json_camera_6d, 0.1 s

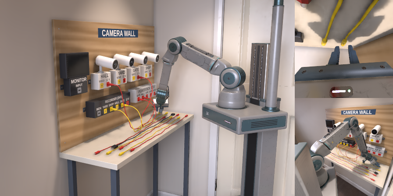R 87 83 2245, -4 51 86, -100 2 -5, 23. Base. Camera 542, 0 -98 -19
{"arm": {"position": [0.087, 0.083, 2.245], "rotation": [0.043, 0.861, -0.507, -0.998, 0.018, -0.053], "gripper": 0.023}, "base": [0.000, 0.000, 0.000]}

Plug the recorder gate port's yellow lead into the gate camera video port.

{"arm": {"position": [0.086, 0.096, 2.248], "rotation": [0.044, 0.858, -0.512, -0.998, 0.017, -0.058], "gripper": 0.023}, "base": [0.000, 0.000, 0.000]}
